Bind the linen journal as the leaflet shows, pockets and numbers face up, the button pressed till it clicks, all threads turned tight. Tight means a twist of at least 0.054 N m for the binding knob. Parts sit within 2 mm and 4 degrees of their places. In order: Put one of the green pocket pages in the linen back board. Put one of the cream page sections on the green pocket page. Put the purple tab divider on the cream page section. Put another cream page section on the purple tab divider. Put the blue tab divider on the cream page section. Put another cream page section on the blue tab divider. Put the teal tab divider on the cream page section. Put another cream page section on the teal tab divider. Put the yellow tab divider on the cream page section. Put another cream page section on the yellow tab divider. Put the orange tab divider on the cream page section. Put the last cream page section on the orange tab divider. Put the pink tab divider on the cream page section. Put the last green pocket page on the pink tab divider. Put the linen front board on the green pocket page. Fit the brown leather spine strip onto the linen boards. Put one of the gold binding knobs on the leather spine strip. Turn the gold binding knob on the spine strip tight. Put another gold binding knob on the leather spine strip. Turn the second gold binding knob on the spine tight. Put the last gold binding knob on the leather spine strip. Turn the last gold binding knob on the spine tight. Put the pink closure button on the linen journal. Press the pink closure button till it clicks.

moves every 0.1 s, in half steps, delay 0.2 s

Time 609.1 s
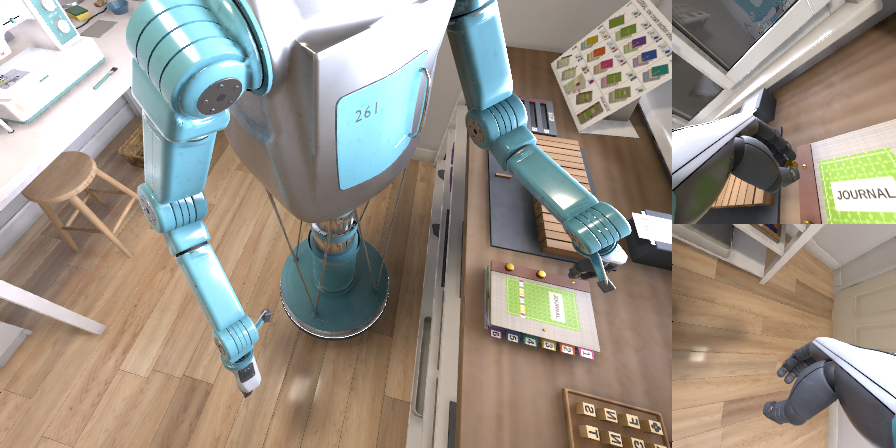C557 R440712279451584524540546421040t515519625i521574625m504575626e426613334 L634659320500600500402500479010t516466624i524442625m506441626e583608384

hold
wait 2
L499508492
L500514484
L501516486
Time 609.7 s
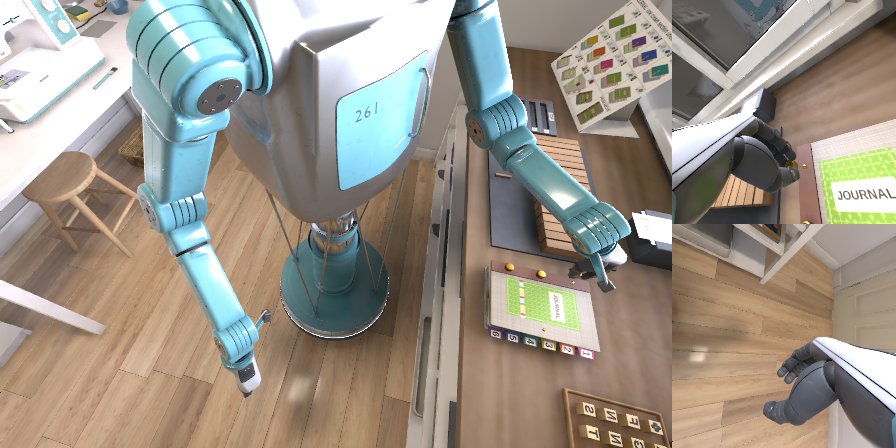C557 R440712279451584524540546421040t515519625i521574625m504575626e426613334 L634660321500600500402500479010t516466624i524442625m506441626e583608384

L502514494
L501510498
L500508500500506500500
L500504500500540500500
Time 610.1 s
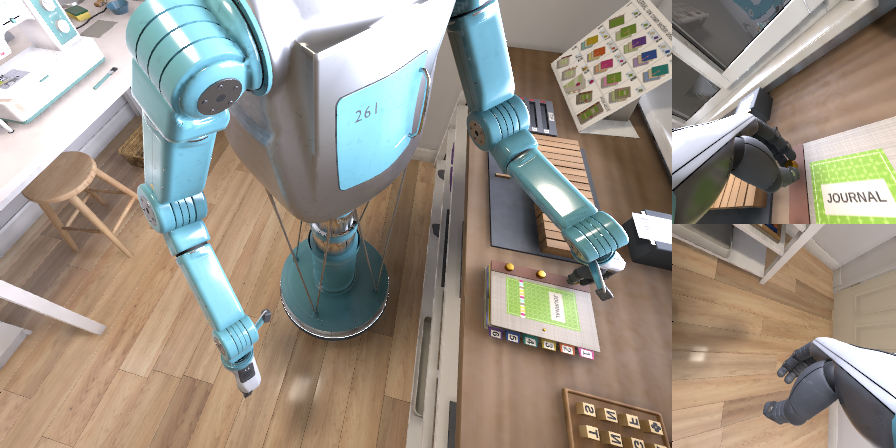C557 R440712279451584524540546421040t515519625i521574625m504575626e426613334 L635663318500600500402500479010t516466624i524442625m506441626e583607381

L500502500500580500500
L500502500500598500500e541510593
L499502502500600500500
L499502502500602500500t500489497
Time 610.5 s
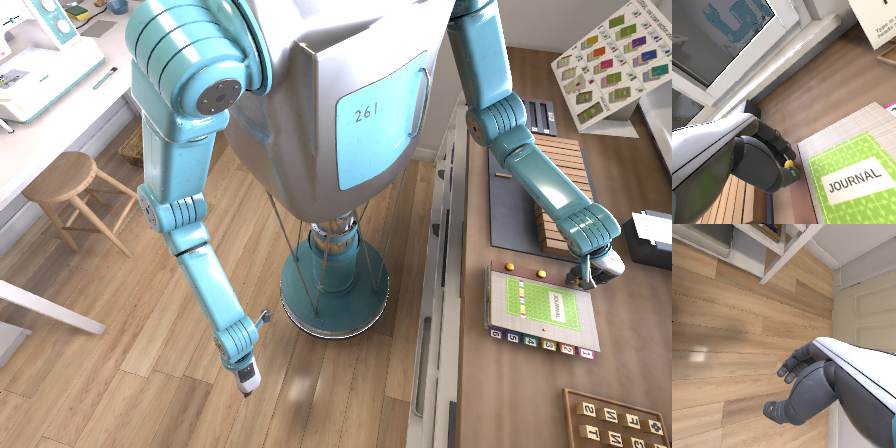C557 R440712280451584524540546421040t515519625i521574625m504575626e426613334 L635664318500600500402500518010t516467624i524443625m506441625e588610394

L499502502499602502500
L497502500499598502500
L497504500499592502500
L500502500499560502500
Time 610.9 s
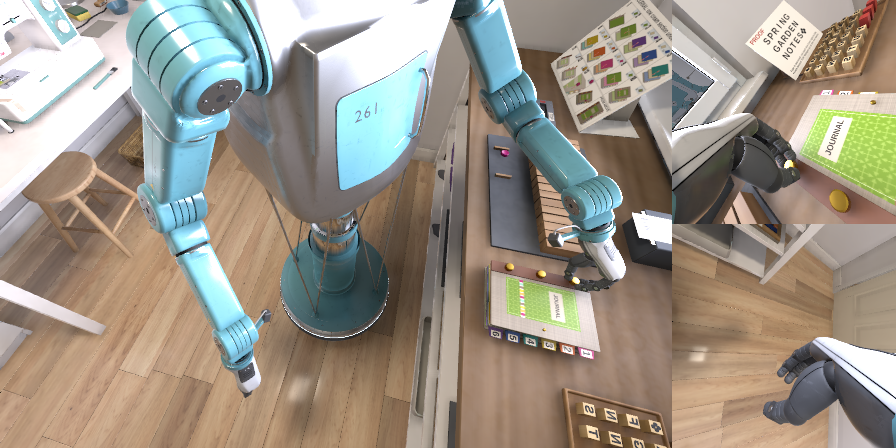C557 R440712279451584524540546421040t515519625i521574625m504575626e426613334 L635664318500600501433500574010t516467624i524443625m506442625e597606405

L502502501499524502500
L500502500
hold
Lt500490498i499504499m500504498
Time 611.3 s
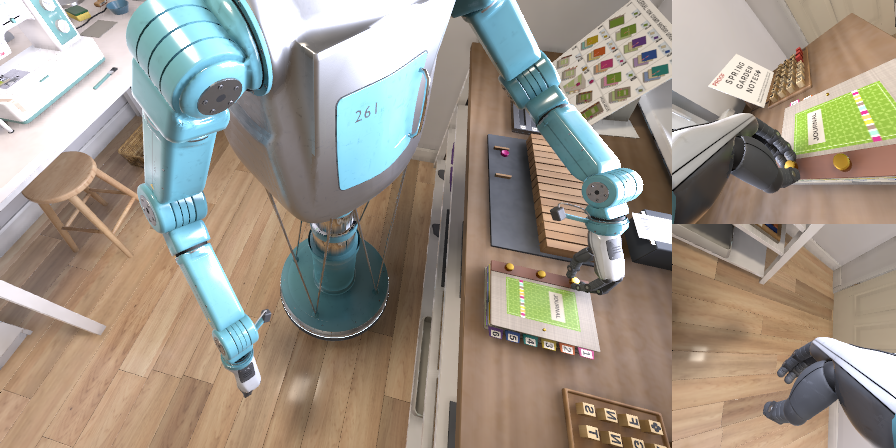C557 R439712279451584524540546421040t515519625i521574625m504575626e426613335 L635664318500600500473500596010t515467624i524443625m506442625e604599407

L499502502500502500500t500496499i500502499m500502499
L499502502500504500500t500501500i500499500m500499500
L499504502502478501500i500499500m500499500
L497502500502440501500t500502500i500498500m500498500
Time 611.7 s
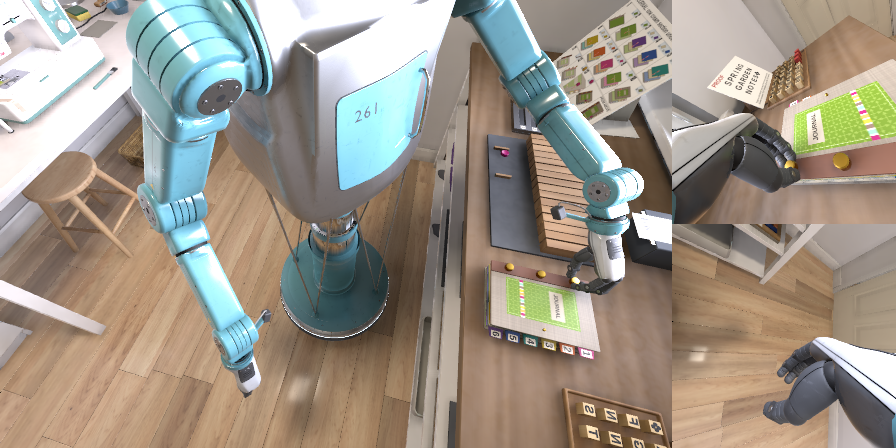C557 R440712279451584524540546421040t515519625i521574625m504575626e426613335 L635664318500600500474501597011t515468625i524443625m506441625e604599407

L497500500500416500500t500502500i500498500m500498500
L500498500500406500500t500502500i500498500m500498500
L501498498501402498500t500501500
L501498498500400497500m500500499e445524434
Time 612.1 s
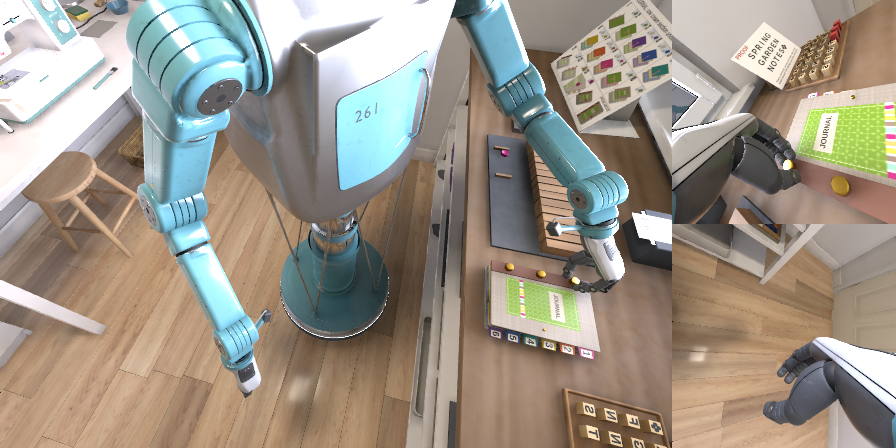C557 R440712279451584524540546421040t515519625i521574625m504575626e426613335 L634664318499600500428499569017t515470625i524440625m506437626e596606404

L501498498500400497500
L501498498501400498500
L498498499501400498500i500499500
L501498498501400498500i500498500
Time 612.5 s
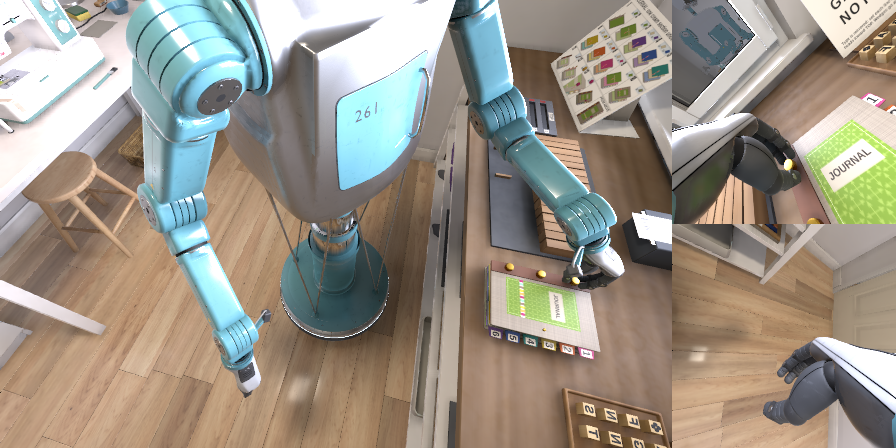C557 R440712280451584524540546421040t515519625i521574625m504575626e426613335 L634664318499600500400499503018t515471625i524439625m506437625e585609388

L498498499501420498500t500494500i500505500m500504500
L498496499501456498500
L500498500501484498500t500494500i500504500m500499500
Lt500498499i499502499m500501499
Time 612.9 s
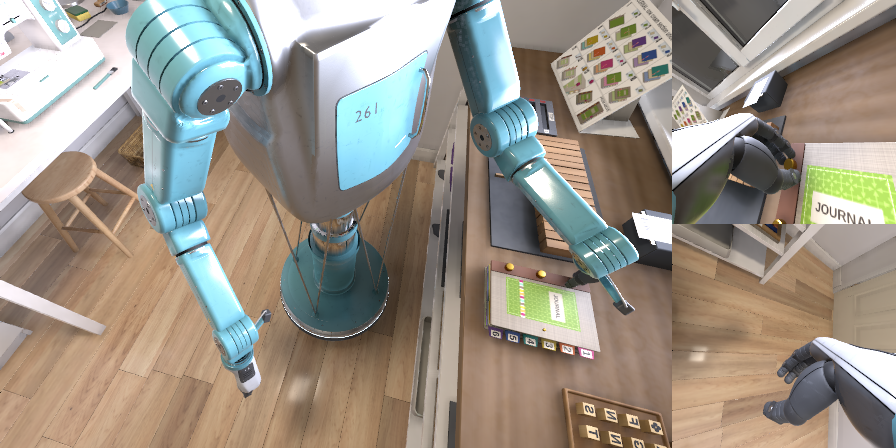C557 R440712279451584524540546421040t515519625i521574625m504575626e426613334 L634664318500600500414499450013t515467625i525440626m506438626e581601371

L498500499500522500500t500495498i499504499m500503499
L500500500500562500500t500492497i499506498m500505498e510542573
L499500502500588500500i499506498m500505499
L499500502500596500500
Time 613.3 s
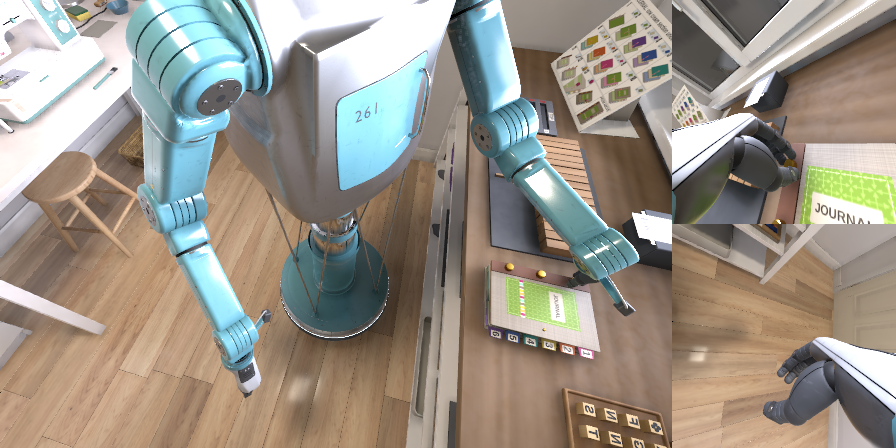C557 R440712279451584524540546421040t515519625i521574625m504575626e426613335 L634664318500600500409500459011t515466624i524441626m506438625e581602372

L499500502500598500500t501491497
L499498502500598500500t501490497i498505498m500505498e548500590
L500498503500598500500
L502500501499598502500i499506498m499506497
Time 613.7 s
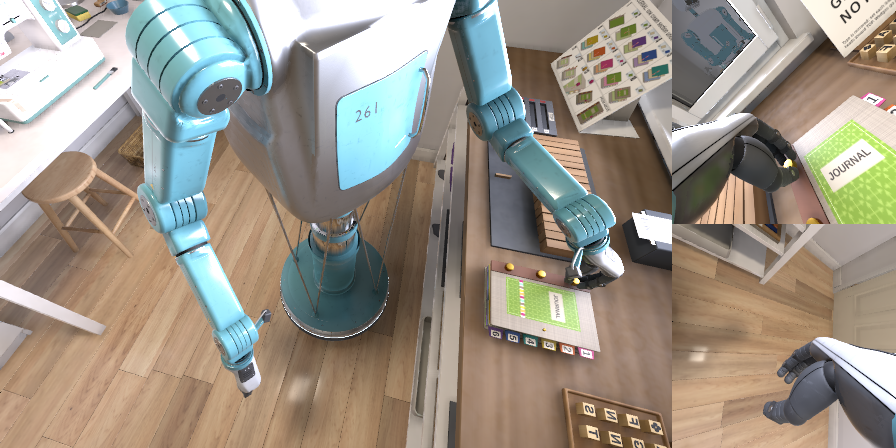C557 R440712279451584524540546421040t515519625i521574625m504575626e426613334 L634664318500600501404500529010t515465624i524442626m507439626e586610393

L502500501499596502500
L500500500499594502500
L503498500499576502500t500495498i499503499m500503499
L503496500499542502500t500499500i500499500m501500500
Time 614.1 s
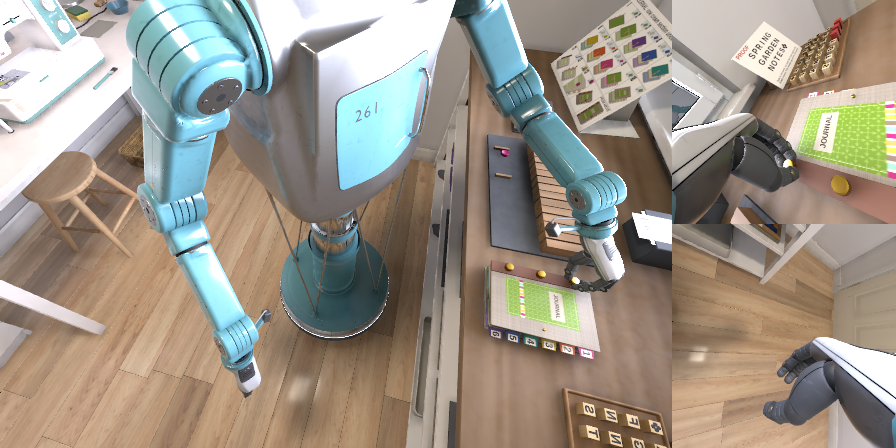C557 R440712279451584524540546421040t515519625i521574625m504575626e426613334 L634664318501600501456500590009t515465624i524443625m506439625e601602407

L503498500499500502500t500501500i500498500m501499500
L500500500499456502500t500501500i500497500m500498500
L498500499500426500500t500501500i500497500m500497500
L501498498500410500500t500501500
